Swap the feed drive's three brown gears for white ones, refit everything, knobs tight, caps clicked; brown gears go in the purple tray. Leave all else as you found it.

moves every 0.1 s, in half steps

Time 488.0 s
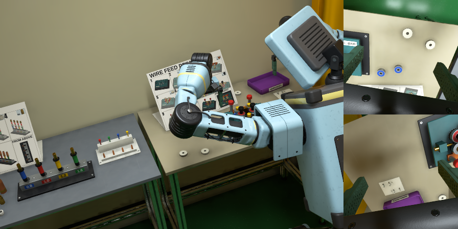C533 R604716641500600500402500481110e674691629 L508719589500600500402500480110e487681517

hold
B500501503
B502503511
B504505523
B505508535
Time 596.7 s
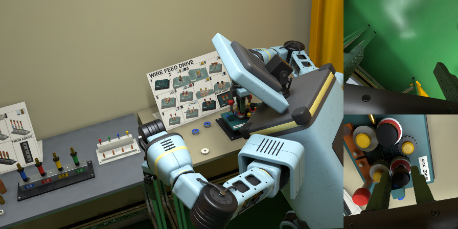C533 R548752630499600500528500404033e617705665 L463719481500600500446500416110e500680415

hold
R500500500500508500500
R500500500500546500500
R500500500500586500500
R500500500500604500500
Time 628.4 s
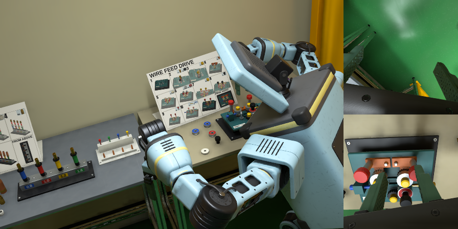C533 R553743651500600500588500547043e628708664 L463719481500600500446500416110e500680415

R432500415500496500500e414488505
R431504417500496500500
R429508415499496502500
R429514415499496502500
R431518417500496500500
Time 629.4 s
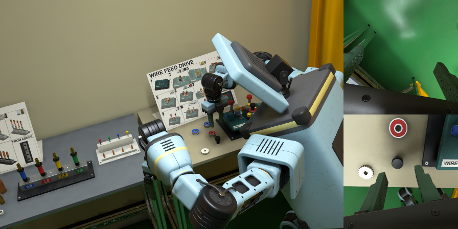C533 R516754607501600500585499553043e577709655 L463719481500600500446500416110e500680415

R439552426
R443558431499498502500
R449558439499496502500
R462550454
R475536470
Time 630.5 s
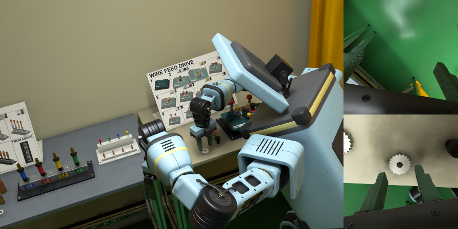C533 R501770590500600500584500555043e559718641 L463719481500600500446500416110e500680415

R494520508
R494526508
R496524505502498501500
R499520502
R500514500500500500500
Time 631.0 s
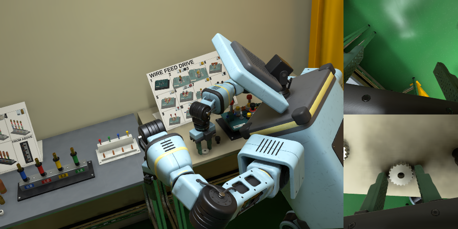C533 R500776591500600500583500555043e559721641 L463719481500600500446500416110e500680415

hold
hold
R500500500500500500460
R500500500500500500460
R500500500500500500461
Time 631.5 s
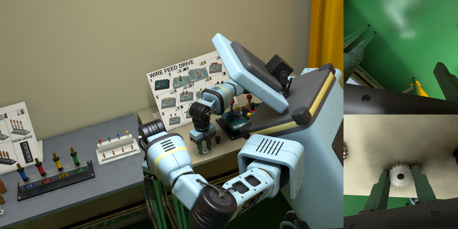C533 R500777591500600500583500555035e559721641 L463719481500600500446500416110e500680415

hold
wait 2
R500482500
R505462504
R522450518500498500500e520466523
R542448534500496500500
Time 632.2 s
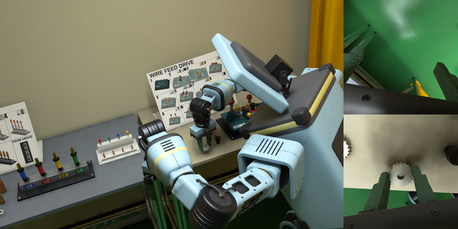C533 R502770593500600500583500556035e561717643 L463720481501600500446500416110e500681415

R558446549500494500500
R566446555498492499500
R569450558500492497500
R572454558501492498500
R573456559501492498500
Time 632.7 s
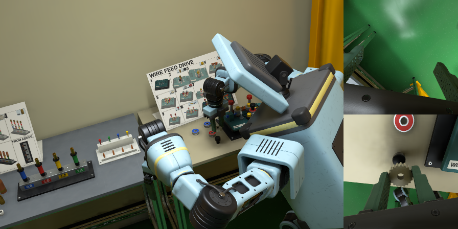C533 R520756607499600500579500561035e579710656 L463720481501600500446500416110e500681415

R573458559498492499500
R574462562498492499500
R574466562501492498500
R573474559501492498500e593488521
R570482556498492499500e591494514
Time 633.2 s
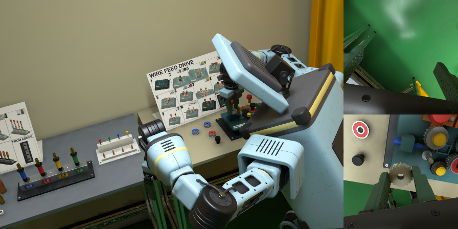C533 R540746623499600500574500567035e603707664 L463719481501600500446500416110e500681415

R555496544498494499500e575502509
R536506529501496498500e550500504
R514506514e522502502
Re504504501
R500500500500500500500
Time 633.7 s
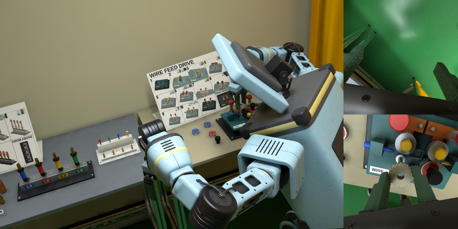C533 R549746630500600500572500569035e615707665 L463719481500600500446500416110e500680415

R500500500
R500504500
R500516500
R500530500
R500530500
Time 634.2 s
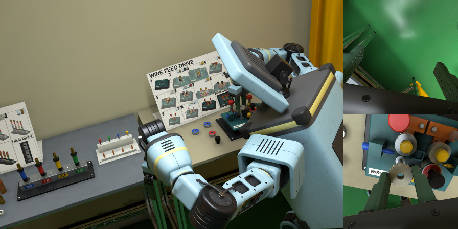C533 R549750630500600500572500569035e615709665 L463720481501600500446500416110e500680415

R500526500
R500524500
R500526500
R500530500
R500534500
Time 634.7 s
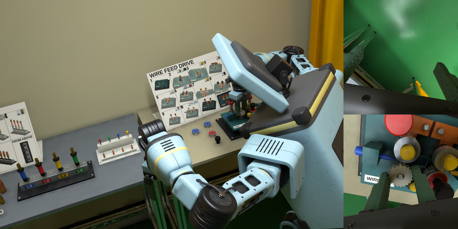C533 R548757630500600500572500569035e616712665 L463719481500600500446500416110e500680415

R500532500
R500522500
R500512500
hold
hold
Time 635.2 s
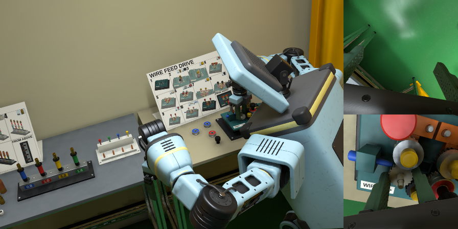C533 R548762630500600500572500569035e616714665 L463719481500600500446500416110e500680415

hold
R500504500500500500515
R500504500500500500508
hold
hold
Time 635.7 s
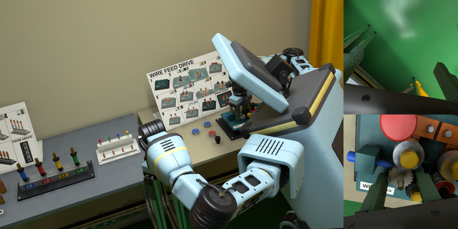C533 R548762630500600500572500569043e616714665 L463720481501600500446500416110e500680415

R500488500
R500466500
R500442500e499470502
R498426499
R480432497500494500500
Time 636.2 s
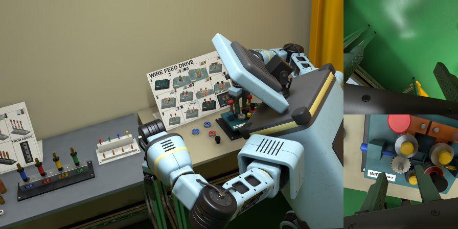C533 R548749630499600500572500569043e616709665 L463719481500600500446500416110e500681415

R448460489500486500500
R418492483500480500500
R403516481500474500500
R401538480500472500500
R407556479500470500500
